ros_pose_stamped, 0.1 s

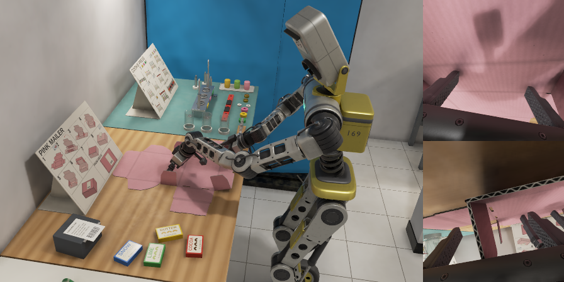R 438 -151 39, 82 0 -57, 0 100 0, 110. L 610 -17 18, 44 -16 -88, 35 94 0, 110. Base. Camera 235 1461 1099, 12 -84 -52, -99 -16 3
right_pose: {position: {x: 0.4377, y: -0.1515, z: 0.0386}, orientation: {x: 0.001, y: 0.887, z: -0.001, w: 0.462}}
right_gripper: {position: 0.1096}
left_pose: {position: {x: 0.6095, y: -0.0170, z: 0.0178}, orientation: {x: 0.171, y: 0.955, z: -0.043, w: 0.240}}
left_gripper: {position: 0.1096}
base: {forward: 0.0000, left: 0.0000, turn_left: 0.000}

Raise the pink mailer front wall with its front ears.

right_pose: {position: {x: 0.4578, y: -0.1523, z: 0.0411}, orientation: {x: 0.002, y: 0.906, z: 0.002, w: 0.423}}
right_gripper: {position: 0.1100}
left_pose: {position: {x: 0.6082, y: -0.0162, z: -0.0019}, orientation: {x: 0.173, y: 0.957, z: -0.039, w: 0.230}}
left_gripper: {position: 0.1100}
base: {forward: 0.0001, left: 0.0000, turn_left: 0.000}
